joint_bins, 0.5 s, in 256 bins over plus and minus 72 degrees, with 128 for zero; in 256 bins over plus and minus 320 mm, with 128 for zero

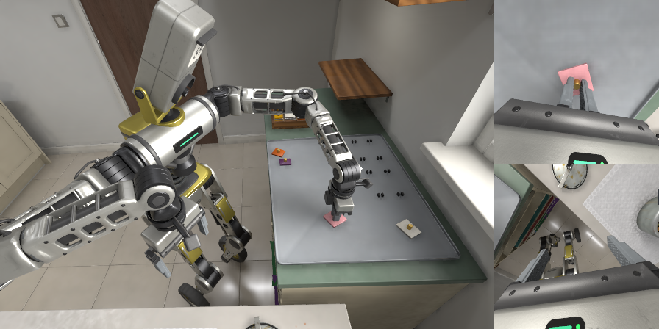R joints 130 65 -106 126 -64 97 -119, 320 -244 242, 0 0 -100, 0 -100 0, 110. L joints 90 30 -107 73 95 -74 77, 536 184 25, 0 0 -100, 57 -82 0, 13. Torso joints 413. Base. Camera 634 -375 753, -47 57 -67, 82 57 -8

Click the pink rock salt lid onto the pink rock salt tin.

128 128 128 128 128 128 128 255 135 131 132 132 131 119 129 0 128 128 128 128
